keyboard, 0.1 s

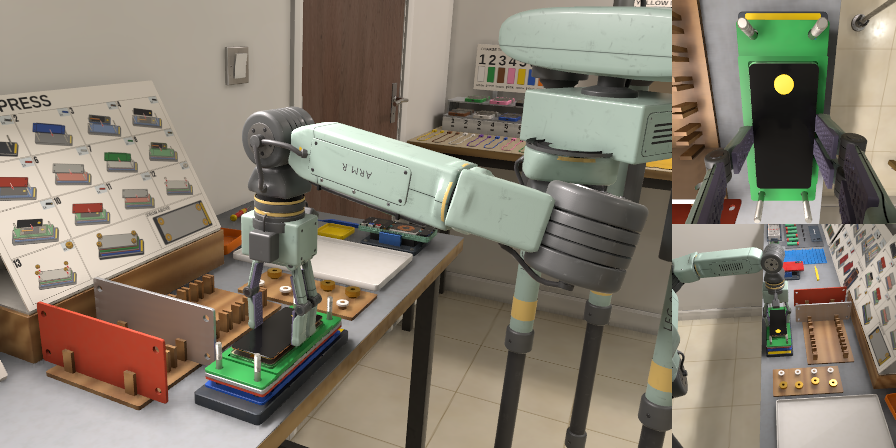R -63 384 765, 0 100 0, 89 0 -45, 61. Base. Camera 1306, 1 31 95, 100 -3 0

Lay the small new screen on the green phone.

> f1 x11
